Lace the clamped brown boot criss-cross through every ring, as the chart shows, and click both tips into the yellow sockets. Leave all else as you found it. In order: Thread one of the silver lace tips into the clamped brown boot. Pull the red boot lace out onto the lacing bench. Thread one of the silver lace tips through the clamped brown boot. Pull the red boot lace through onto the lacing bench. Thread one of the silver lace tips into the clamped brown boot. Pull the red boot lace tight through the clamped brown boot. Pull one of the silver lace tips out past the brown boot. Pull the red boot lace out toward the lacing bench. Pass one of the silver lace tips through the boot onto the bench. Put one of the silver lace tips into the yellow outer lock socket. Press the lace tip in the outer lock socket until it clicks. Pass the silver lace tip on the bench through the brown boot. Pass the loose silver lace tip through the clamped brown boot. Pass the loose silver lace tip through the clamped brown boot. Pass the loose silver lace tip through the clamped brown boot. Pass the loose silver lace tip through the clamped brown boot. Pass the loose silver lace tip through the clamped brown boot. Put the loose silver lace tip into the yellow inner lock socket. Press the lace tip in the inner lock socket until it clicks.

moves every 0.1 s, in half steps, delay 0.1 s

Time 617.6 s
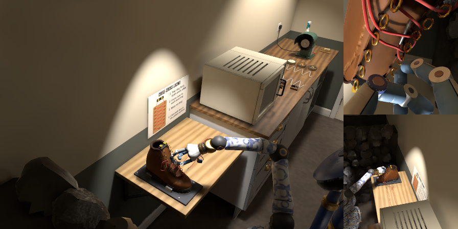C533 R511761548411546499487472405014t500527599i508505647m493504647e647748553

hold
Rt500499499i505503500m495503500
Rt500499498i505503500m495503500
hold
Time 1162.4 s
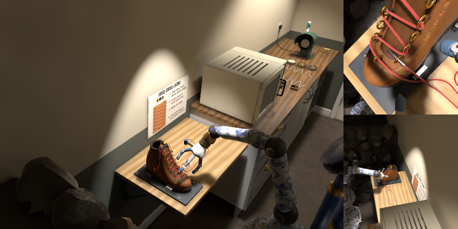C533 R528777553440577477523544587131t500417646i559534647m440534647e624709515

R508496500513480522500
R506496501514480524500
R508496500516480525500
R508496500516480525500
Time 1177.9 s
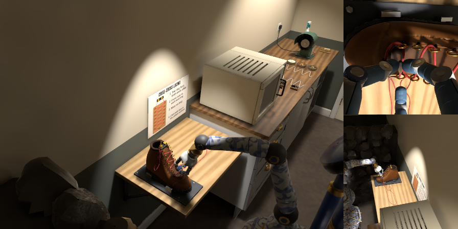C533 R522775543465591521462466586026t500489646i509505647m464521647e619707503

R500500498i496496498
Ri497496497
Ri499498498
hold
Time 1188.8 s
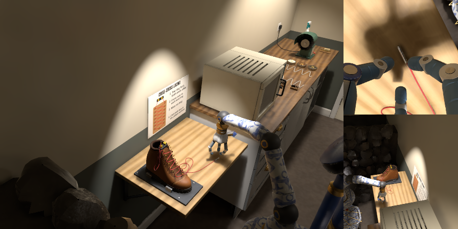C533 R580793606502600502474503403037t500481647i517510646m464521647e627721540

R489488488520568487500
R491490490518558490500
R494492491515546492500
R497496495509530496500
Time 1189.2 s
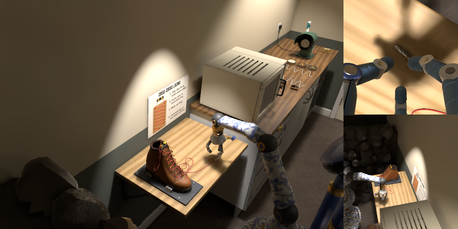C533 R579791604512599512436517425037t500481647i517510646m464521647e621719534

R497498497506518499500
R498498499504508499500
R500498500502504500500
R500500500
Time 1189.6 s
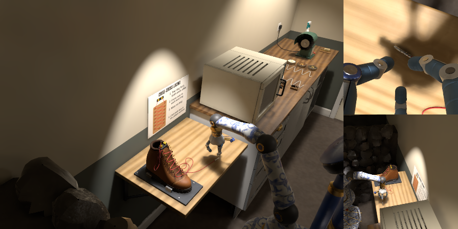C533 R578790603515598514428521434037t500481647i517510646m464521647e620718532

hold
Rt500494498i508504496m505497491
Rt500483497i516509497m500500497
Rt500476501i522512501m494503501
Rt500473502i524514503m487507505
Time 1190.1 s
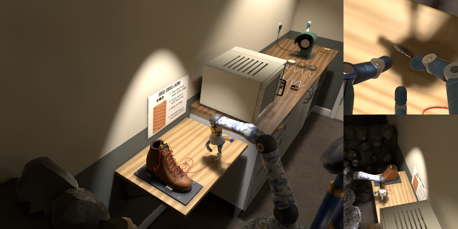C533 R578791603515598514428521434042t500476645i522513644m468519642e620718532

Rt500475502i522512503m485509503
Rt500477500i519511501m484509501
Rt500480500i518510500m483510500
Rt500483500i517510500m485509500
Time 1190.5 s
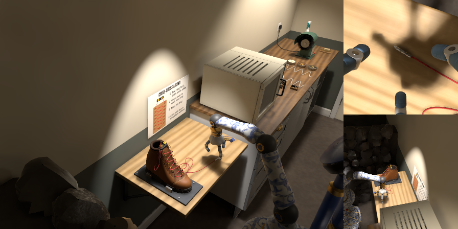C533 R578791603515598514428521434095t500444647i548528647m452528647e620718532

Rt500484500i517510499m487507500
Rt500486500i510506500m488507500
Ri507504499
hold
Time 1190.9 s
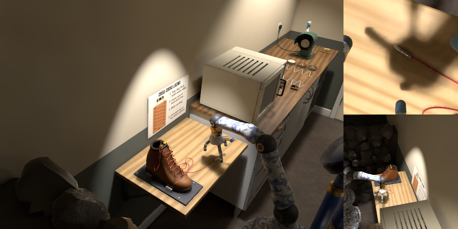C533 R578791603515598514428521434139t500423647i568539647m434538647e620718532

Rt500498500m498501500
Rt500499499
Rt500500499
hold
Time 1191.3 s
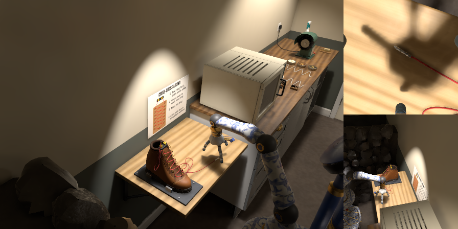C533 R578791603515598514428521434142t500418647i571541646m429541647e620718532

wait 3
Rt500503500i498499500m502499499
Rt500509500i493496500m507496499
Rt500513500i489494500m510494499
Rt500511500i490494500m510494500
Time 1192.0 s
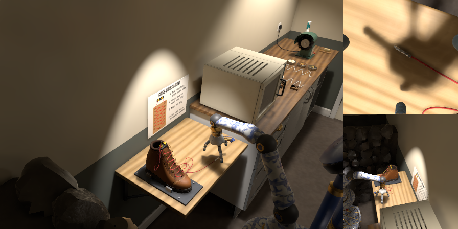C533 R578791603515598514428521434137t500424647i566538647m433538647e620718532

Rt500508500i490494500m510494500
Rt500506500i490494500m511494500
Ri490494500m510494500
Rt500505500i490494500m510494500
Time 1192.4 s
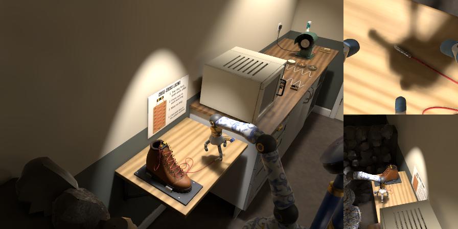C533 R578791603515598514428521434110t500435647i554531647m446531647e620718532

Rt500506500i490494500m511494500
Rt500508500i490494500m510494500
Rt500509500i490494497m510494498
Rt500509500i490494493m510494493
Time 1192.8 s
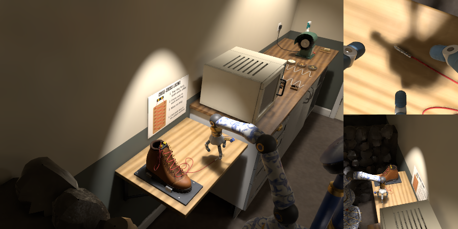C533 R578791603515598514428521434087t500443647i542524647m458524647e620718532

Rt500509500i490494490m510494490
Rt500508500i489494488m511494488
Rt500511495i490494492m510494492
Rt500512491i490495496m510494496
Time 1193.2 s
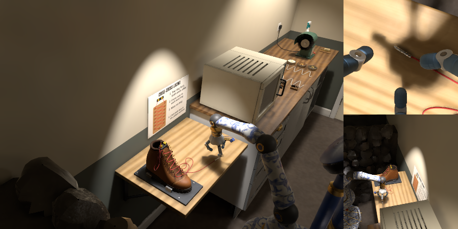C533 R578791603515598514428521434060t500453647i529516635m471517635e620718532

Rt500512489i491495499m509495499
Rt500512490i490494499m510494499
Rt500510494i495497500m505497500
Rt500508497i495497500m505497500
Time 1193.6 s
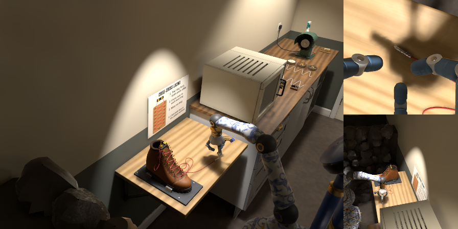C533 R578791603515598514428521434033t500469634i518510633m482510633e620718532

Rt500506499m503499500
Rt500505500
Rt500505500
Rt500506500
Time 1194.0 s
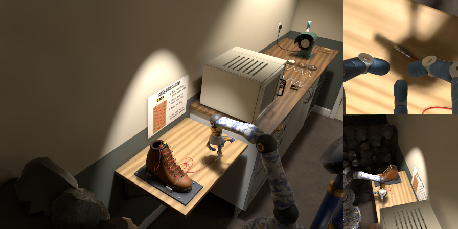C533 R578791603515598514428521434023t500477633i515508633m485509633e620718532

Rt500505500
Rt500502499i497498498m503498498
Rt500502500i500500499m500500499
hold
Ri501501501m498501501
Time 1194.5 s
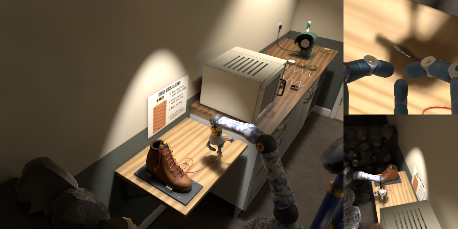C533 R578791603515598514428521434017t500482633i514508632m486508632e620718532

Ri501501501m499500501
hold
Rt500491503
Rt500485508
Rt500485507
Rt500484506
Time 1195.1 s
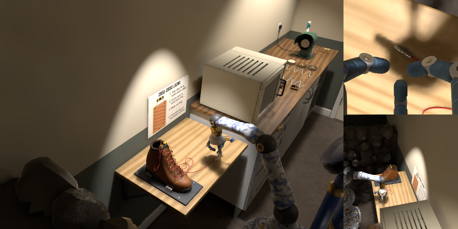C533 R578791603515598514428521434025t500473638i515509633m485508633e620718532

Rt500483505
Rt500483504
Rt500483503
Rt500482501
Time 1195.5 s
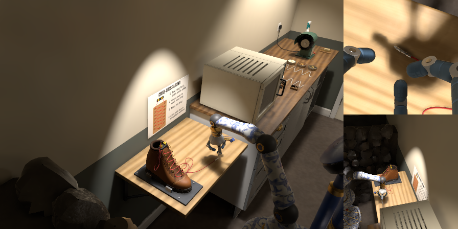C533 R578791603515598514428521434038t500453644i515509633m485508633e620718532

Rt500482500
Rt500482499
Rt500482497
Rt500482496
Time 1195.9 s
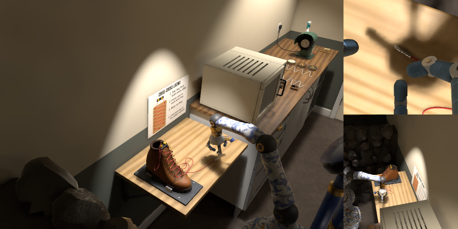C533 R578791603515598514428521434053t500431644i515509633m485508633e620718532

Rt500482495
Rt500482494
R500510500t500483492
R500524500t500488494
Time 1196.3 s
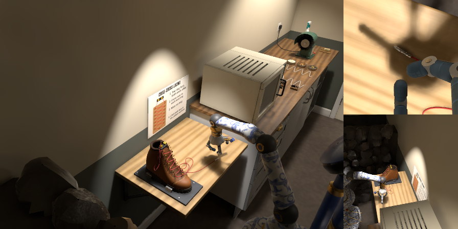C533 R578791603515598514428521434068t500409639i515509633m485508633e620718532

R500538500t500492496
R500546500500498500500t500493496
R502544500
R502536500t500496497
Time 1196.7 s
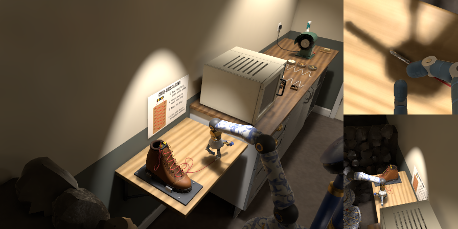C533 R578799603515598514428521434076t500397632i515509633m485508633e619719533

R500520500t500495497
Rt500494496
Rt500495496
hold
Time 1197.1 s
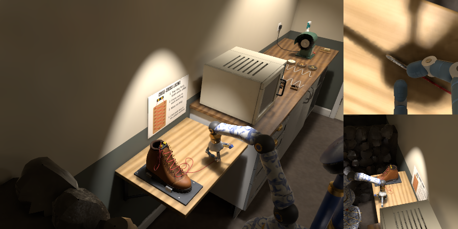C533 R578803603515598514428521434080t500390628i515509633m485508633e618720534

R500500500t500499499
R502508500
R502518500
R502522501
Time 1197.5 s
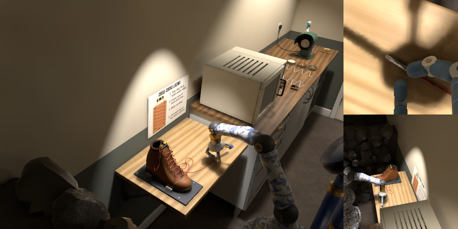C533 R578804603515598514428521434081t500389626i515509633m485508633e618720534

R500520502
R500514500
hold
hold
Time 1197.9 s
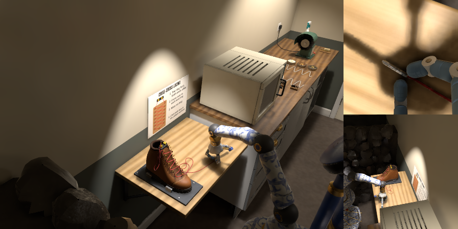C533 R578807603515598514428521434081t500389626i515509633m485508633e618721535

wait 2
R500500500
R500502500
R500504500
R500504500
R500504500
